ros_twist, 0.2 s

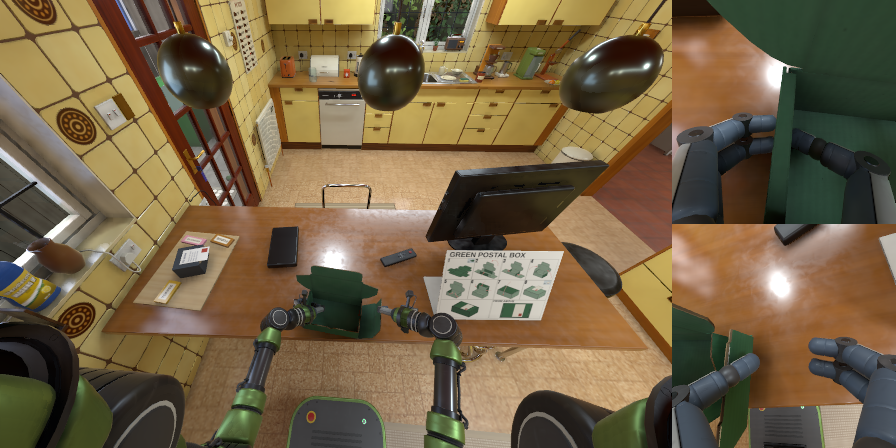R 458 -188 95, 56 13 -82, 0 -99 -16, 46, tips 0 -32 129, 12 31 131, -12 31 131. L 494 135 13, 66 -5 -75, -8 -100 0, 10, tips 0 12 128, 12 -15 132, -12 -15 130. Base. Camera 109 4 927, 68 4 -74, 6 -100 0

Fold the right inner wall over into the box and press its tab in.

right_twist: {linear: {x: 0.023, y: 0.160, z: -0.010}, angular: {x: 0.34, y: -0.03, z: 0.22}}
right_gripper: {position: 0.046}
right_thumb: {thumb_x: 0.000, thumb_y: 0.000, thumb_z: 0.000}
right_index: {index_x: 0.000, index_y: 0.000, index_z: 0.000}
right_middle: {middle_x: 0.000, middle_y: 0.000, middle_z: 0.000}
left_twist: {linear: {x: 0.000, y: 0.000, z: 0.000}, angular: {x: 0.00, y: 0.00, z: 0.00}}
left_gripper: {position: 0.009}
left_thumb: {thumb_x: 0.000, thumb_y: 0.000, thumb_z: 0.000}
left_index: {index_x: 0.000, index_y: 0.000, index_z: 0.000}
left_middle: {middle_x: 0.000, middle_y: 0.000, middle_z: 0.000}
cmd_vel: {linear: {x: 0.000, y: 0.000}, angular: {z: 0.00}}
